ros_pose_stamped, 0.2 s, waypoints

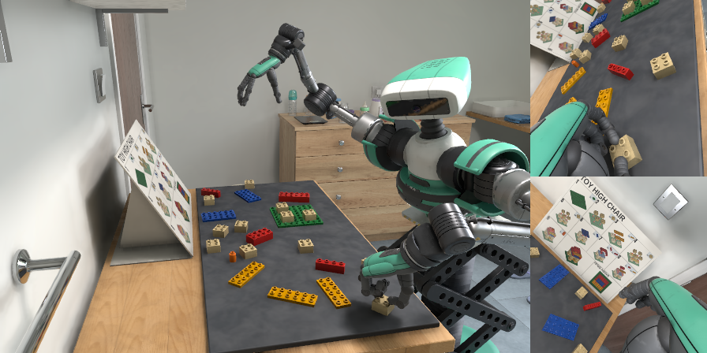R 539 -278 315, 0 -1 -100, 100 0 0, 96, tips 15 -12 123, 21 106 124, 4 106 125, -13 107 122, -28 104 102. L 540 395 29, 0 0 -100, -47 89 0, 7, tips 17 -31 107, 18 -62 108, 7 -43 69, -10 -40 62, -21 -40 56. Base. Camera 980 949 513, -33 -89 -32, -94 35 -1
right_pose: {position: {x: 0.5393, y: -0.2776, z: 0.3152}, orientation: {x: 0.706, y: 0.709, z: -0.002, w: 0.002}}
right_gripper: {position: 0.0960}
right_thumb: {thumb_x: 0.0150, thumb_y: -0.0120, thumb_z: 0.1231}
right_index: {index_x: 0.0211, index_y: 0.1056, index_z: 0.1242}
right_middle: {middle_x: 0.0040, middle_y: 0.1063, middle_z: 0.1253}
right_ring: {ring_x: -0.0125, ring_y: 0.1067, ring_z: 0.1216}
right_little: {little_x: -0.0281, little_y: 0.1044, little_z: 0.1022}
left_pose: {position: {x: 0.5401, y: 0.3950, z: 0.0287}, orientation: {x: 0.239, y: -0.971, z: 0.001, w: 0.000}}
left_gripper: {position: 0.0070}
left_thumb: {thumb_x: 0.0173, thumb_y: -0.0308, thumb_z: 0.1068}
left_index: {index_x: 0.0178, index_y: -0.0622, index_z: 0.1081}
left_middle: {middle_x: 0.0067, middle_y: -0.0434, middle_z: 0.0694}
left_ring: {ring_x: -0.0098, ring_y: -0.0400, ring_z: 0.0616}
left_little: {little_x: -0.0210, little_y: -0.0396, little_z: 0.0556}
base: {forward: 0.0000, left: 0.0000, turn_left: 0.000}

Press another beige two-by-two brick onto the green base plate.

right_pose: {position: {x: 0.5392, y: -0.2776, z: 0.3153}, orientation: {x: 0.706, y: 0.709, z: -0.002, w: 0.002}}
right_thumb: {thumb_x: 0.0149, thumb_y: -0.0120, thumb_z: 0.1231}
left_pose: {position: {x: 0.5382, y: 0.3751, z: 0.0423}, orientation: {x: 0.222, y: -0.975, z: 0.001, w: 0.001}}
left_gripper: {position: 0.0000}
left_thumb: {thumb_x: 0.0183, thumb_y: -0.0398, thumb_z: 0.1028}
left_index: {index_x: 0.0198, index_y: -0.0542, index_z: 0.1041}
left_middle: {middle_x: 0.0067, middle_y: -0.0434, middle_z: 0.0664}
left_ring: {ring_x: -0.0098, ring_y: -0.0400, ring_z: 0.0586}
left_little: {little_x: -0.0210, little_y: -0.0406, little_z: 0.0536}
base: {forward: 0.0001, left: 0.0001, turn_left: 0.000}
